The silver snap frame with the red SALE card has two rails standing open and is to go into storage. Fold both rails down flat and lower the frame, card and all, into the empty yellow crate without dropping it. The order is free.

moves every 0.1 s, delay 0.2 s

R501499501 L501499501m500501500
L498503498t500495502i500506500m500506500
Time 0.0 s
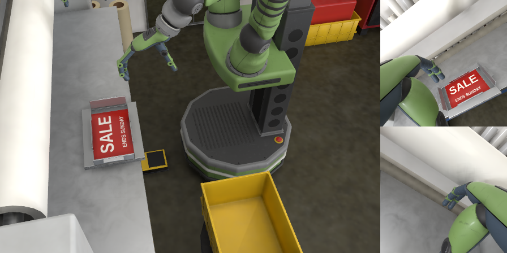C549 R407686559500600500402500479118t515472641i523610644m506610644e505637627 L472682458500600500598500521118t515527641i523390644m506390644e571629520

L493511492t500489502i500512500m500512500
L486522484t500489502i500512500m500512500
L479533476t500491503i500512500m500512500
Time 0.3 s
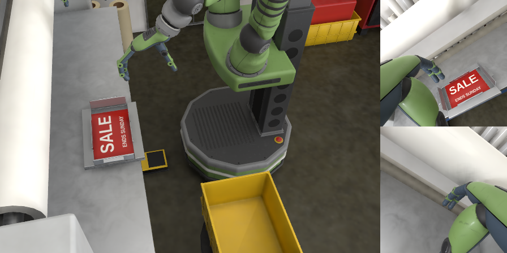C549 R407686559500600500402500479118t515472641i523610644m506610644e505637627 L471682458500600500598500521117t515525642i523393644m506393644e570629519

L475540471t500491501i500511500m500511500
R501499502 L473544468t500492503i500501500m501500500
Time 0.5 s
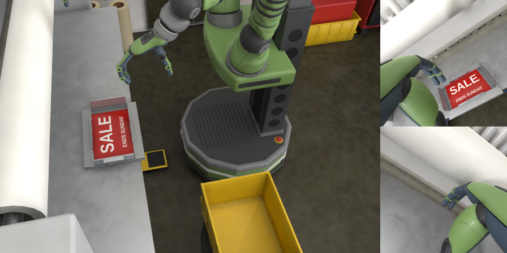C549 R407686559500600500402500479118t515472641i523610644m506610644e505637627 L469686455500600500598500521100t515517643i523402644m506402644e566630516

L472545467t500490500i500504500m500501500
L472545466t500505497m500503500
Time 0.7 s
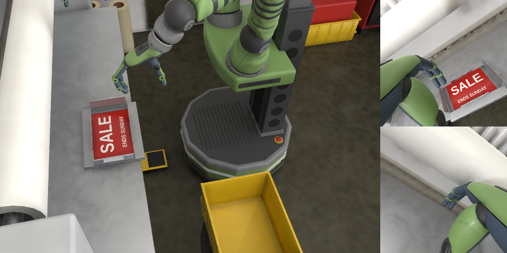C549 R407686559500600500402500479118t515472641i523610644m506610644e505637627 L464693450500600501598500521088t515512645i523409644m506409644e560631512

L471546466t500504499
L471546466t500498498
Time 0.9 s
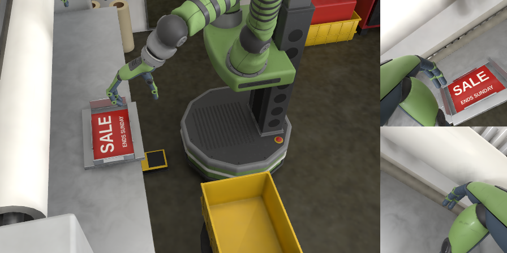C549 R407686559500600500402500479118t515472641i523610644m506610644e506637627 L459701444500600501598499521087t515509647i523409644m506407644e554634507

L471546466m500501500
L471546467t500496498
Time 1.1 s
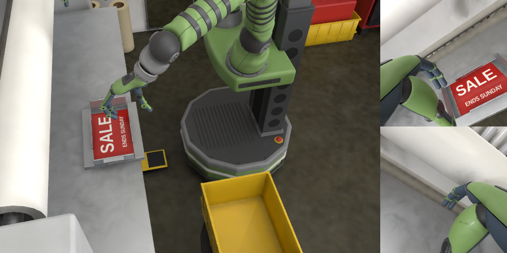C549 R407686559500600500402500479118t515472641i523610644m506610644e506637627 L455709438500600501598499521087t515513645i523411644m506411644e547638503

L474544466
L477541466t500498501i500503500m500502500
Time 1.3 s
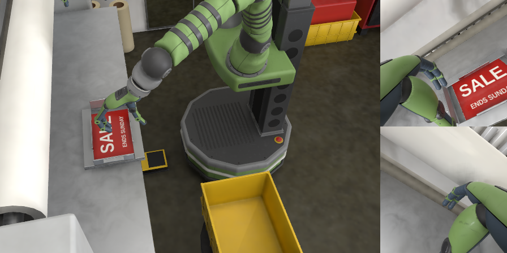C549 R407686559500600500402500479118t515472641i523610644m506610644e506637627 L450716432501600501598499521083t515509644i523411644m506411644e540642498

L484532468t500489503i499509499m500505499
L493522473t500499500i500502500m500501500
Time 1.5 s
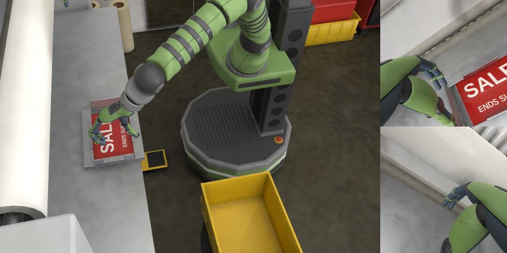C549 R407686559500600500402500479118t515472641i523610644m506610644e506637627 L445724426501600501598499521082t515508643i523411644m506411644e535648493

L499511481t500494501i500503500m500501500
Lt500505498i501494500m500497500
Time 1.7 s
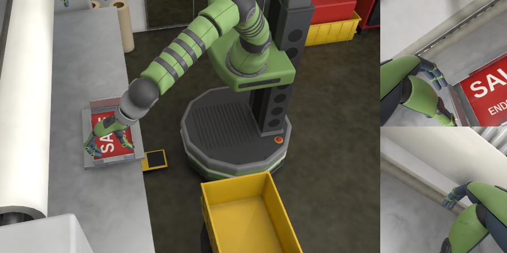C549 R407686559500600500402500479118t515472641i523610644m506610644e506637627 L442730421501600501598499521073t515503645i523417643m506414643e531652489

hold
L501499500i500496500m500498500
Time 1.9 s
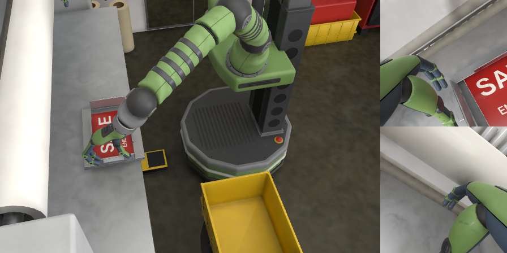C549 R407686559500600500402500479118t515472641i523610644m506610644e506637627 L442732417500600500598500521073t515503645i523416644m506414644e530654487

hold
hold
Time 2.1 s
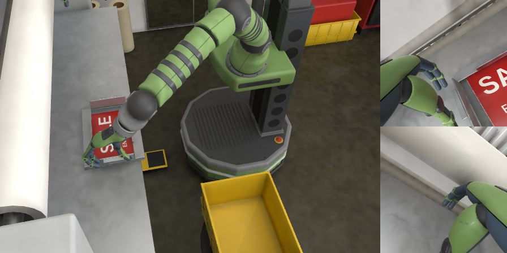C549 R407686559500600500402500479118t515472641i523610644m506610644e506637627 L442732417500600500598500521079t515506644i523412643m506412643e530654487

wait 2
L501497502
L502496503
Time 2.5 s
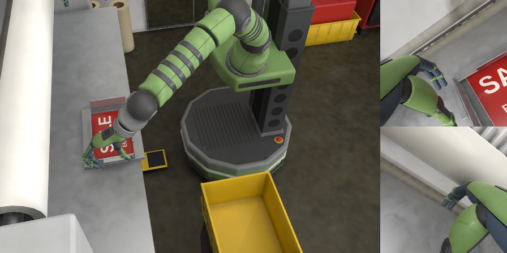C549 R407686559500600500402500479118t515472641i523610644m506610644e506637627 L442732417500600500598500521080t515507644i523411644m506412643e530654487

hold
hold
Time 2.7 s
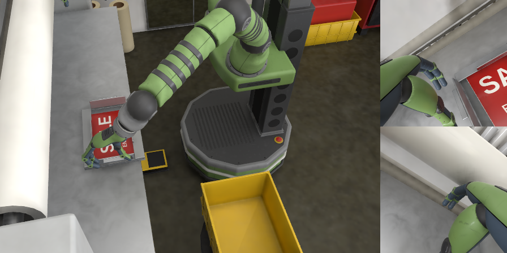C549 R407686559500600500402500479118t515472641i523610644m506610644e506637627 L442732417500600500598500521080t515507644i523411644m506412643e530654487

hold
hold
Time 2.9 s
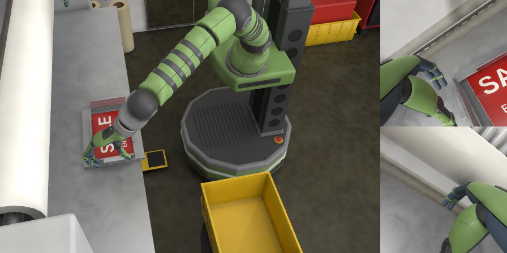C549 R407686559500600500402500479118t515472641i523610644m506610644e506637627 L443731417500600500598500521080t515507644i523411644m506412643e531654488

L500503505
L499507508
L498509511
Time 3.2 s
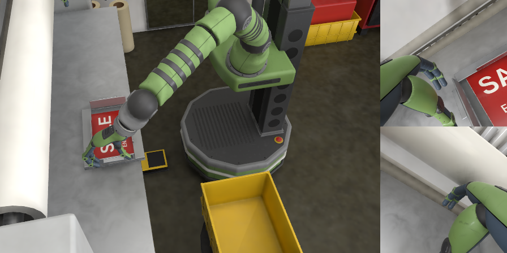C549 R407686559500600500402500479118t515472641i523610644m506610644e506637627 L443732417500600500598500521080t515507644i523411644m506412643e531653488

L498509512
L498506513
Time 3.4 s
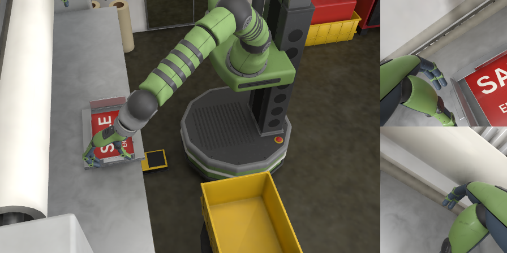C549 R407686559500600500402500479118t515472641i523610644m506610644e506637627 L442733419500600500598500521080t515507644i523411644m506412643e531653488

L498504515
L497504517
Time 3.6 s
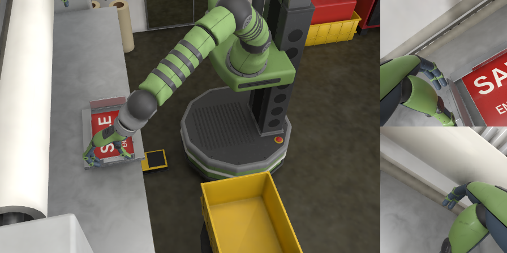C549 R407686559500600500402500479118t515472641i523610644m506610644e506637627 L442735421500600500598500521080t515507644i523412644m506412643e531653488

L497507519
L497510517
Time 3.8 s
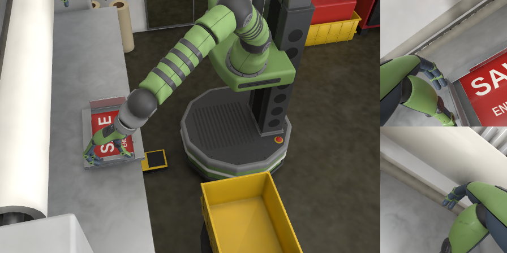C549 R407686559500600500402500479118t515472641i523610644m506610644e506637627 L441735423500600500598500521080t515507644i522412643m506412643e531652489

L498512515i501499500
L499514512
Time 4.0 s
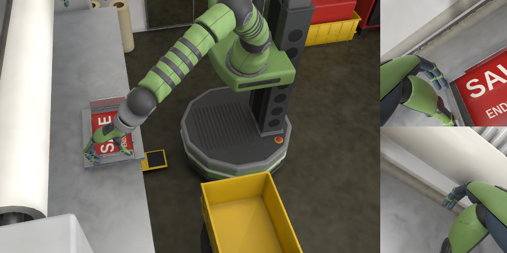C549 R407686559500600500402500479118t515472641i523610644m506610644e506637627 L440737426500600500598500521080t515507644i523412644m506412643e531651490

L499513509
L499502507
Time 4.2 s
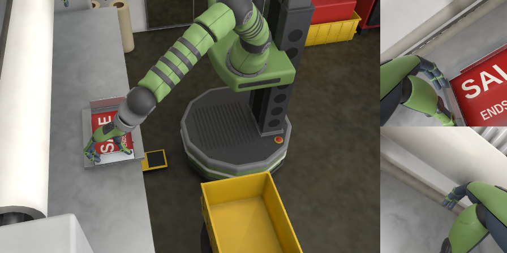C549 R407686559500600500402500479118t515472641i523610644m506610644e506637627 L440740428500600500598500521080t515507644i523411644m506412643e531651490

L499490509
L498477517
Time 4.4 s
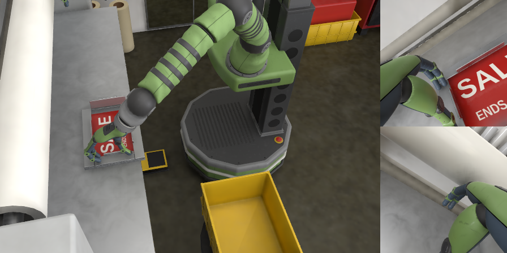C549 R407686559500600500402500479118t515472641i523610644m506610644e506637627 L440741429500600500598500521081t515507644i524411644m506412643e531651490

L496471528
L493474543
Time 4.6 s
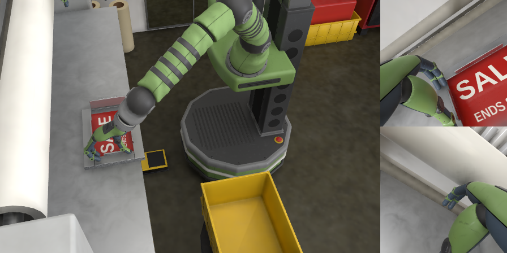C549 R407686559500600500402500479118t515472641i523610644m506610644e506637627 L439739431500600500598500521081t515507644i524411644m506412643e532649492

L490483555
L488490564
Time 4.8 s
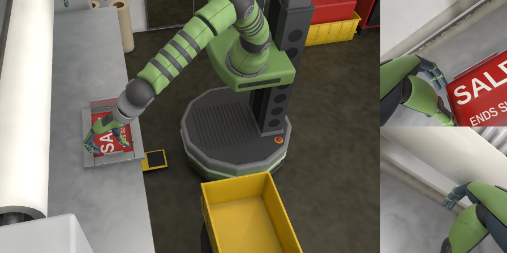C549 R407686559500600500402500479118t515472641i523610644m506610644e506637627 L438734436500600500598500521081t515507644i524411644m506412643e533646495

L487493566
L487494568
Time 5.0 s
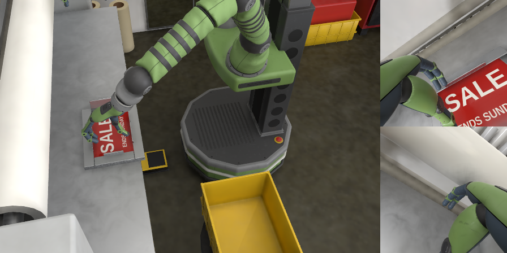C549 R407686559500600500402500479118t515472641i523610644m506610644e506637627 L436732446500600500598500521081t515507644i524411644m506412643e535642500

L487494568
L487494568i500501500
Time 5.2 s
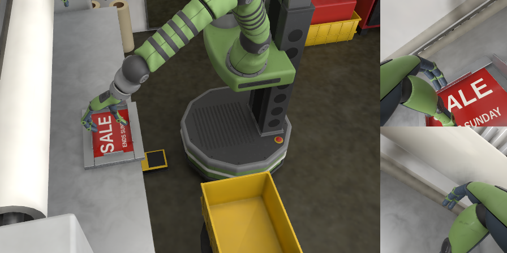C549 R407686559500600500402500479118t515472641i523610644m506610644e506637627 L434732457500600500598500521081t515507644i524411644m506412643e536640504

L487494567
L488495565
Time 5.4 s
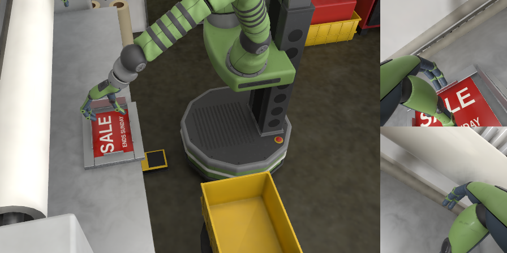C549 R407686559500600500402500479118t515472641i523610644m506610644e506637627 L432731468500600500598500521081t515507644i524411644m506412643e536637508

L489497561
L491501550
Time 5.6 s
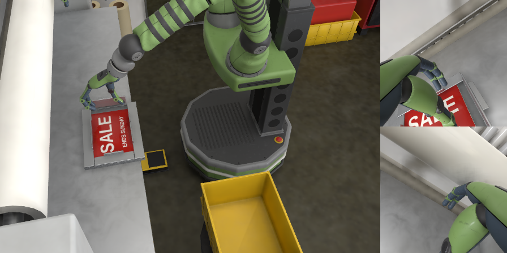C549 R407686559500600500402500479118t515472641i523610644m506610644e506637627 L429730479500600500598500521080t515507644i524412644m506412643e537635511

L493504537
L496504521
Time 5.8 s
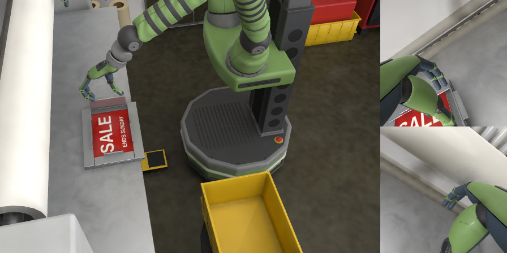C549 R407686559500600500402500479118t515472641i523610644m506610644e506637627 L428730488500600500598500521080t515507644i524412644m506412643e536634515

hold
hold
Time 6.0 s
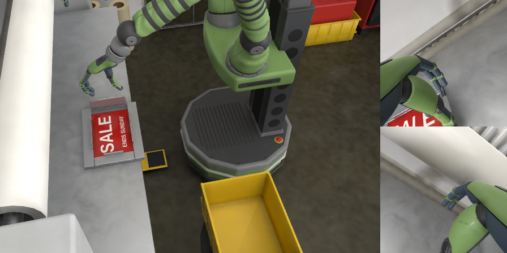C549 R407686559500600500402500479118t515472641i523610644m506610644e506637627 L426731493500600500598500521080t515507644i524412644m506412643e535634516

hold
L502502498
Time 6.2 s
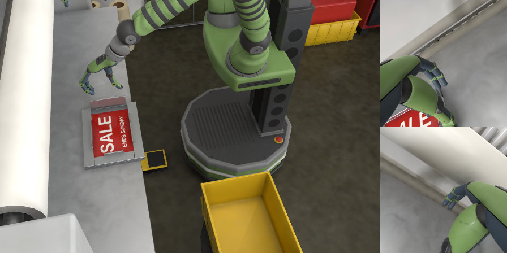C549 R407686559500600500402500479118t515472641i523610644m506610644e506637627 L426731493500600500598500521080t515507644i524412644m506412643e535634516

L502506494
L503509491
L503510489
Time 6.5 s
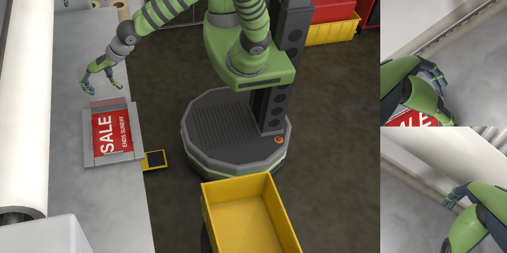C549 R407686559500600500402500479118t515472641i523610644m506610644e506637627 L427732492500600500598500521080t515507644i524412644m506412643e535634516

L503507489
L504505488
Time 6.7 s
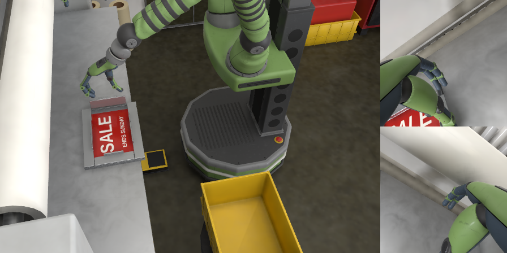C549 R407686559500600500402500479118t515472641i523610644m506610644e506637627 L427734490500600500598500521080t515507644i524412644m506412643e534634515

L505505486
L505507483m499499501
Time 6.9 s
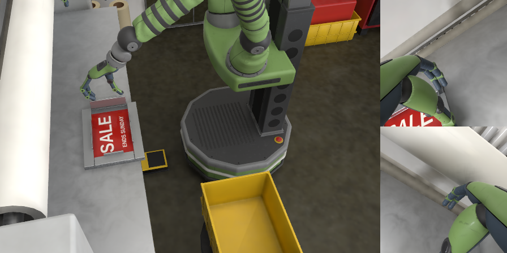C549 R407686559500600500402500479118t515472641i523610644m506610644e506637627 L427735489500600500598500520080t515507644i524412644m507412643e534635514

L504510484m499499501
L503512487
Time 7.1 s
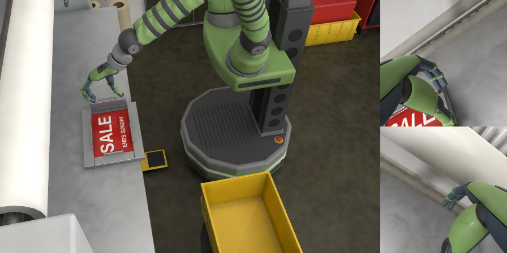C549 R407686559500600500402500479118t515472641i523610644m506610644e506637627 L428736486500600500598500521080t515507644i524412644m506412643e534635513

L503514491
L503513494
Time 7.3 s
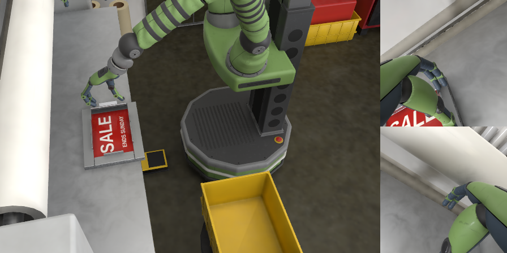C549 R407686559500600500402500479118t515472641i523610644m506610644e506637627 L428738483500600500598500521081t515507644i524412644m506411644e533636511

L502504495
L503494493
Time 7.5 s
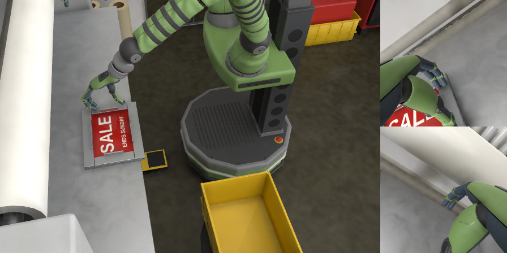C549 R407686559500600500402500479118t515472641i523610644m506610644e506637627 L429741482500600500598500521081t515507644i524412644m506411644e532637510

L503484484
L505480474500500501500
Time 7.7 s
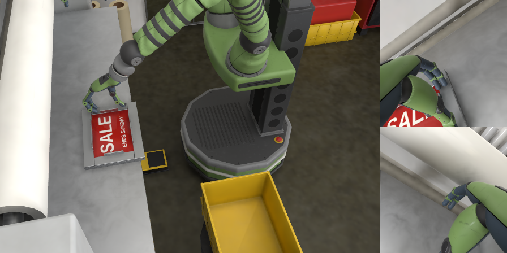C549 R407686559500600500402500479118t515472641i523610644m506610644e506637627 L429741481500600500598500521081t515507644i524412644m506411644e533637510

L507483460499500502500
L508488451
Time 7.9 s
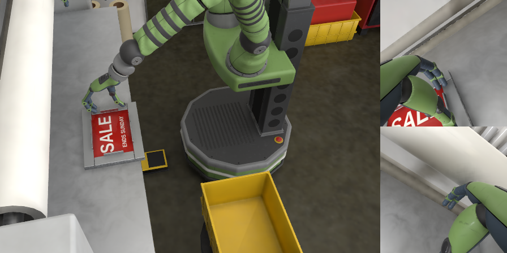C549 R407686559500600500402500479118t515472641i523610644m506610644e506637627 L429738477500600500598500521081t515507644i524412644m506411644e534637509

L509493448499500502500
L509497452500500502500
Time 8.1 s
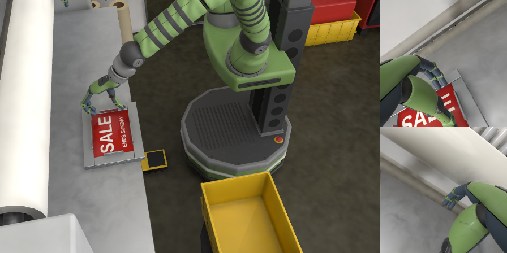C549 R407686559500600500402500479118t515472641i523610644m506610644e506637627 L431736469499600500598501521081t515507644i524412644m506411644e535638506

L509502465
L508507479
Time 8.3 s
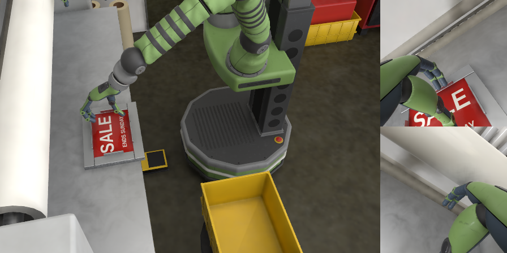C549 R407686559500600500402500479118t515472641i523610644m506610644e506637627 L432735461498600500598502521081t515507644i524412644m506411644e536640503

L505507492
hold
